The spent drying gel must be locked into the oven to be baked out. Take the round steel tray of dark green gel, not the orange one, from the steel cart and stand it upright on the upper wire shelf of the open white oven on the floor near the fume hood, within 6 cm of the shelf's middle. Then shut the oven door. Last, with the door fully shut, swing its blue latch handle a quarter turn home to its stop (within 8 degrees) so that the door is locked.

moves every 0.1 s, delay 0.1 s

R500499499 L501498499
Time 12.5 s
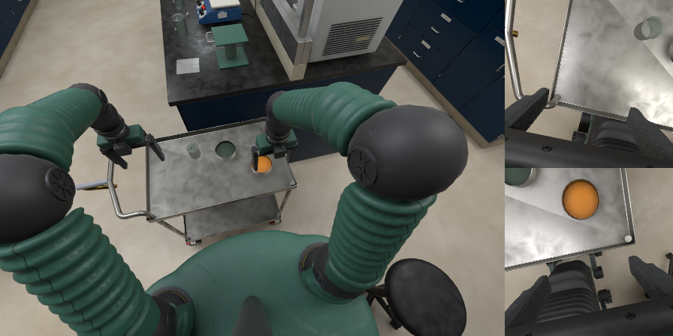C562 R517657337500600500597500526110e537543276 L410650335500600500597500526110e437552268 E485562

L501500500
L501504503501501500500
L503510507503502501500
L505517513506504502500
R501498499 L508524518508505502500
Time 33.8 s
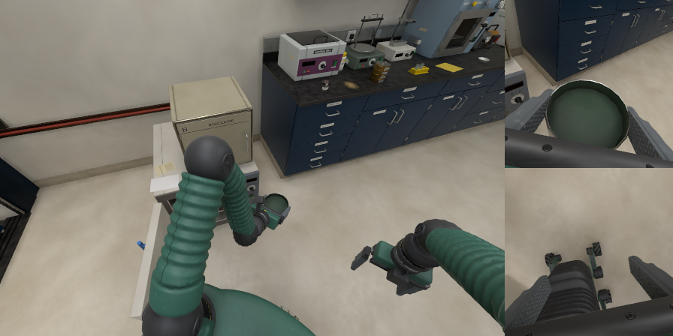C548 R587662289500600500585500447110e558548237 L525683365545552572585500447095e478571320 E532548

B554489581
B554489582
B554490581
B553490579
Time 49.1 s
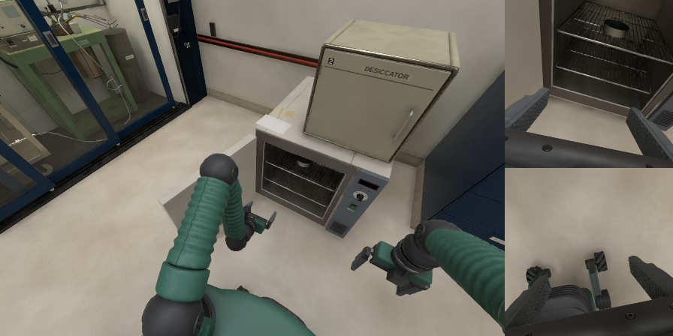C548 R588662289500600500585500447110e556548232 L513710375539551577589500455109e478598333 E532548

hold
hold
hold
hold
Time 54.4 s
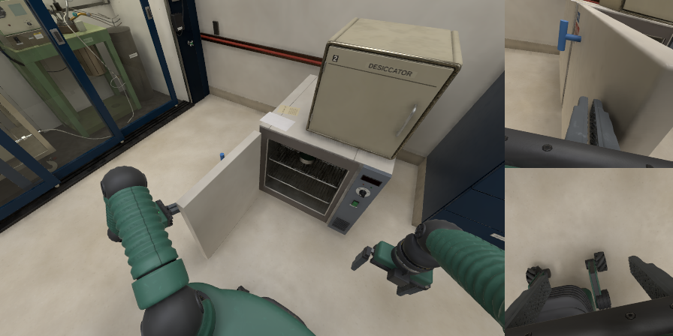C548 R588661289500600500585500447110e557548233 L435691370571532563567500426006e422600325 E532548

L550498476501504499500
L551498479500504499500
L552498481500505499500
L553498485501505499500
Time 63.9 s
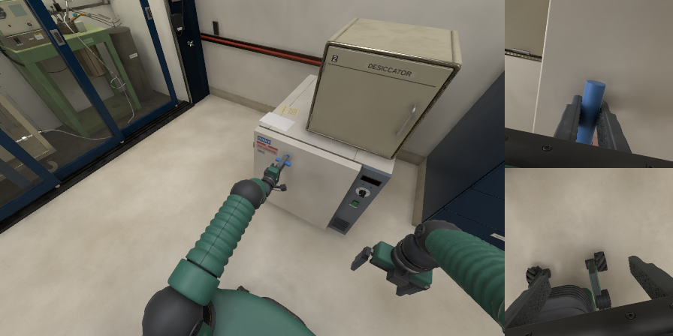C548 R587662289500600500585500447110e556548233 L543686433553499585499600502022e496622332 E532548

hold
L500498500501500502500
L499499498501500501509
L495499491
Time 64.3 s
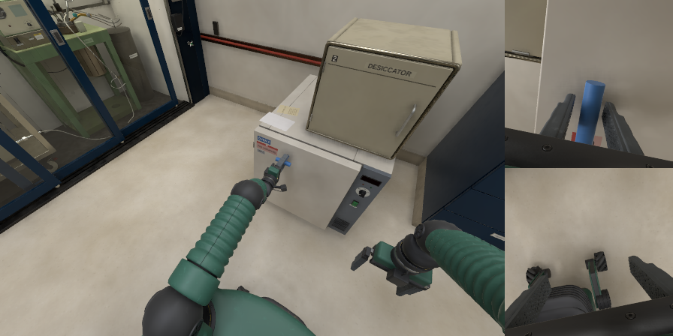C548 R587662289500600500585500447110e556548233 L542686433553499585496600503047e496622332 E532548

L490498483500500500518
L483497473
L479498465500500500523
L477498461
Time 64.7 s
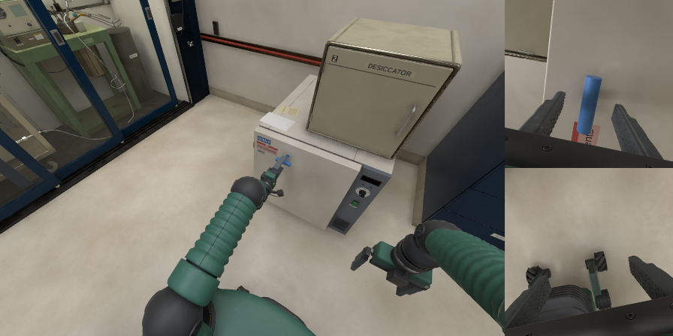C548 R587662289500600500585500447110e556548233 L537687425553500585496600503074e497618332 E532548

L476498460500500500522
L476499461e495490501
L478499463501501499510
L483498472
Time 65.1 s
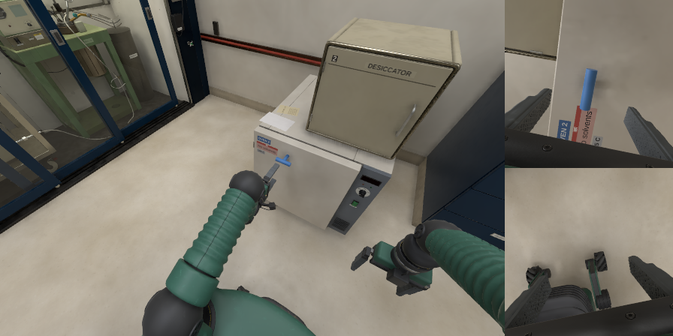C548 R587662289500600500585500447110e556548233 L527687408552500585495600502109e496611331 E532548

L488498481
L494498490
hold
hold
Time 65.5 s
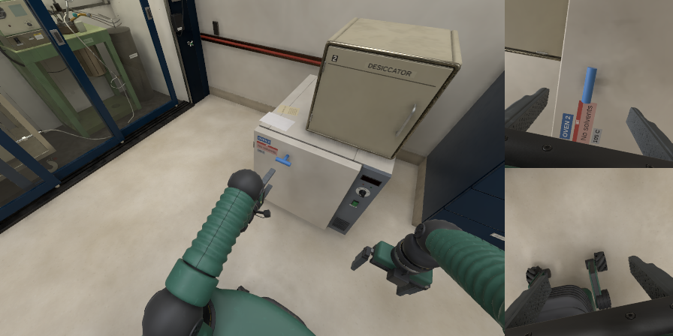C548 R587662289500600500585500447110e556548233 L523686402553499585496600503110e495610332 E532548

hold
hold
hold
hold
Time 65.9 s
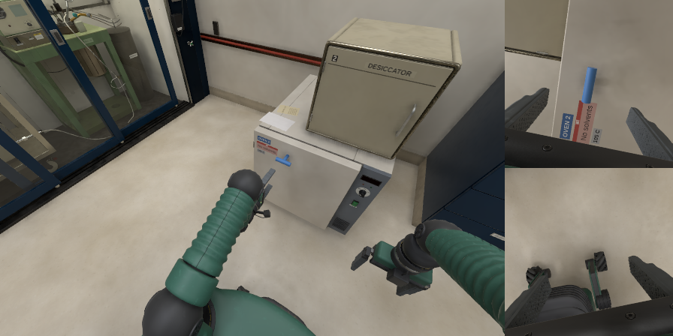C548 R587662289500600500585500447110e556548233 L523686402553499585496600503110e495610332 E532548

hold
hold
hold
hold
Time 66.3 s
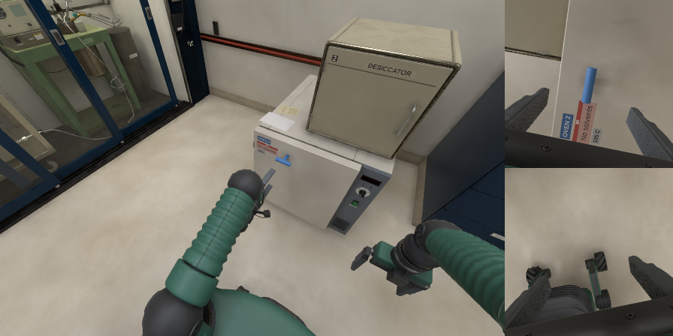C548 R587662289500600500585500447110e556548233 L523686402553499585496600503110e495610332 E532548

done
